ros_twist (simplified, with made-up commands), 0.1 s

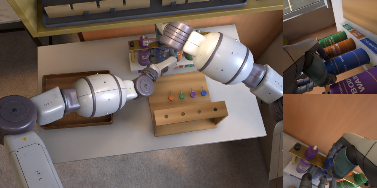R 835 -75 220, 1 0 -100, 100 -4 1, 22, tips 13 37 152, 30 76 154, 5 82 154. L 830 -81 165, 96 -1 -26, 1 100 0, 27, tips 22 -26 153, 22 -91 154, 8 -55 79. Base. Camera 263 77 1195, 33 -4 -94, -13 -99 0

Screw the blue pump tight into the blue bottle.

right_twist: {linear: {x: 0.000, y: 0.000, z: 0.000}, angular: {x: 0.00, y: 0.00, z: 0.00}}
right_gripper: {position: 0.007}
right_thumb: {thumb_x: 0.000, thumb_y: 0.000, thumb_z: 0.000}
right_index: {index_x: 0.000, index_y: 0.000, index_z: 0.000}
right_middle: {middle_x: 0.000, middle_y: 0.000, middle_z: 0.000}
left_twist: {linear: {x: 0.000, y: 0.000, z: 0.000}, angular: {x: 0.00, y: 0.00, z: 0.00}}
left_gripper: {position: 0.013}
left_thumb: {thumb_x: -0.031, thumb_y: 0.181, thumb_z: 0.050}
left_index: {index_x: -0.020, index_y: -0.179, index_z: 0.050}
left_middle: {middle_x: 0.000, middle_y: 0.000, middle_z: 0.000}
cmd_vel: {linear: {x: 0.000, y: 0.000}, angular: {z: 0.00}}
